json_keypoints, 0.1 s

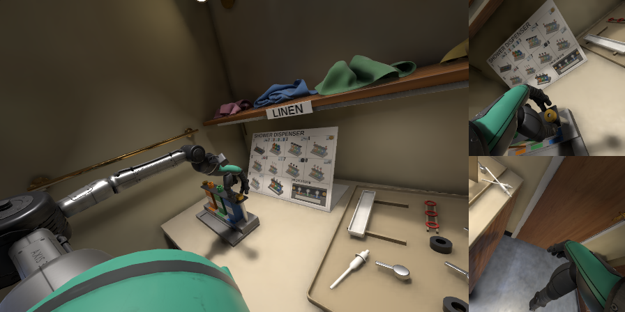R 448 -217 94, 0 0 -100, 100 1 0, 96, tips 15 -12 123, 21 106 124, 4 106 125, -13 107 122, -28 104 102. L 338 612 148, 1 0 -100, -93 -37 -1, 36, tips 15 -20 125, 24 -74 126, 6 -68 124, -10 -40 66, -21 -40 59. Base. Head 67 9. Camera 176 86 439, 32 91 -27, 88 -39 -27
{"right": {"points": [448.0, -217.0, 213.5, 390.0, -217.5, 93.6, 506.0, -216.4, 93.5], "thumb": [15.0, -12.0, 123.1], "index": [21.1, 105.6, 124.2], "middle": [4.0, 106.3, 125.3], "ring": [-12.5, 106.7, 121.6], "little": [-28.1, 104.4, 102.2]}, "left": {"points": [337.0, 611.6, 267.9, 312.3, 601.1, 147.7, 364.0, 622.0, 148.2], "thumb": [15.3, -20.2, 125.1], "index": [23.7, -74.2, 126.3], "middle": [6.1, -67.7, 123.7], "ring": [-10.0, -40.5, 65.7], "little": [-21.3, -39.9, 58.7]}, "base": [0.0, 0.0, 0.000], "head": [1.169, 0.166]}

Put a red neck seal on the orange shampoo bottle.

{"left": {"points": [336.9, 611.6, 268.0, 301.2, 596.6, 147.6, 375.1, 626.5, 148.3], "thumb": [15.3, 7.4, 124.7], "index": [18.1, -99.9, 125.9], "middle": [5.5, -43.1, 85.9], "ring": [-10.0, -40.5, 65.9], "little": [-21.0, -40.0, 58.8]}, "base": [0.0, 0.1, 0.000], "head": [1.168, 0.166]}
